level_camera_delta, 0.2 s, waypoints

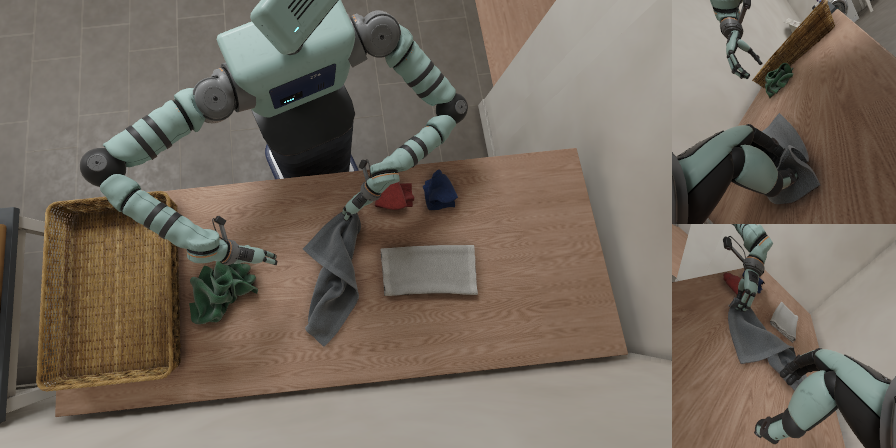R -228 1049 113, 6 100 -1, 98 -6 -21, 57, tips 13 5 104, 18 74 105, 3 74 105. L 32 1157 271, -10 99 -9, 71 13 70, 2, tips 14 -35 103, 17 -50 105, 4 -50 105. Base. Camera 1186, -1 98 20, 100 1 0

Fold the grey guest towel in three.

R539512507500501500499t500501500i500500500m500499500 L500500500500500500498t501485494i499512495m500505497 B500500500
